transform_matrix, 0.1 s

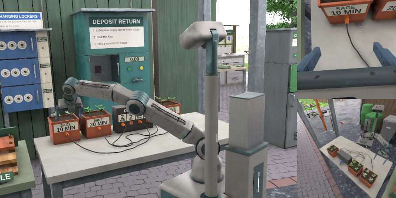R 707 366 200, 55 -16 -82, -28 -96 0, 110. Base. Camera -770 1103 602, 73 -65 -20, -67 -74 -4
matrix: 0.789 -0.276 0.549 0.707 -0.226 -0.961 -0.159 0.366 0.572 0.001 -0.820 0.200; gripper: 0.110
base: 0.000 0.000 0.000

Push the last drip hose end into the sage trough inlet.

done
